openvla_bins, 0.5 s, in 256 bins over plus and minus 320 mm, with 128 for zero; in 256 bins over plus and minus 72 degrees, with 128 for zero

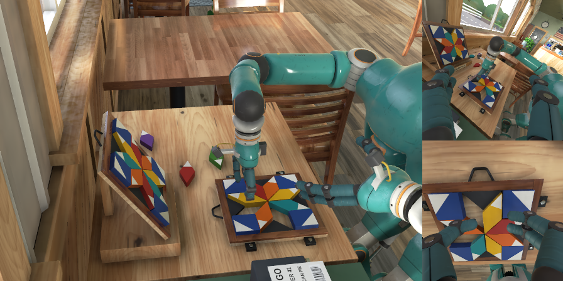R 84 120 1181, 0 84 54, -15 -54 83, 46, tips 0 -33 130, 12 31 131, -12 31 131. L 222 46 851, -50 -29 82, 77 -58 26, 126, tips 0 75 145, 12 -74 147, -12 -74 147. Base. Camera 801, 1 -84 -55

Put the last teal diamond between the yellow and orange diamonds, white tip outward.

128 126 127 128 128 128 96 128 128 128 128 128 128 128 128 128 128 128 128 128 128 128 255 128 128 128 128 128 128 128 128 128 133 129 129
